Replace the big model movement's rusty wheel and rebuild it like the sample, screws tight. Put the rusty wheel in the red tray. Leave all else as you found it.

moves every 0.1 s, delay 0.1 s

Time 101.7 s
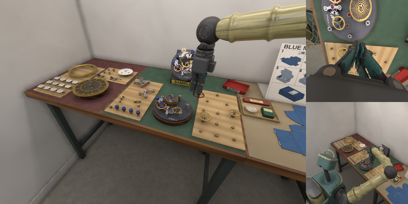C537 R555580381499600500555501584003e637504294

R561500509501500499500e529515479
R561501514502499498500e526515481
R560500519504498497500e521513485
R557500526506497497500e516512489
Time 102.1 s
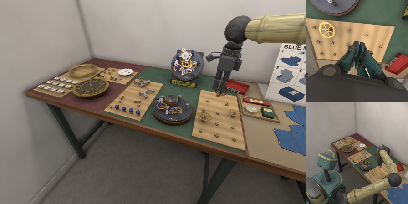C537 R582580387500600503553497585003e649511286

R553500532508496496500e512511493
R549500539511495495500e508510499
R545500545513494494500e504509503
R540500549514494493500e501509507
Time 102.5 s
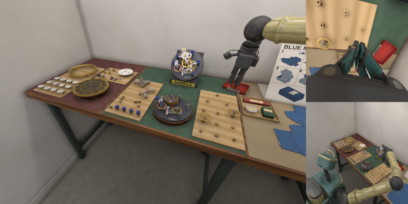C537 R602580400504599515548485587003e652515284

R537499552515494492500e499509510
R536500553516493491500e499509511
R534504552516493491500e499511512
R528514543513494492500e500513512
